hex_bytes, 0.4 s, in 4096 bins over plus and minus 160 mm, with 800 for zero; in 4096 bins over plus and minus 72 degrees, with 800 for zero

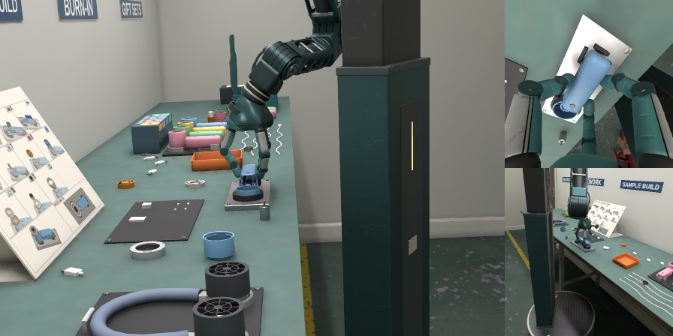R -16 325 1459, 0 100 1, 100 0 -5, 41, tips 0 -32 153, 23 14 152, -24 14 152. Base. Camera 379, -1 21 98, 100 5 0

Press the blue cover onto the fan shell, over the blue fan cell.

7F9802844800800800BB280074583883486781A7A6874827800800800
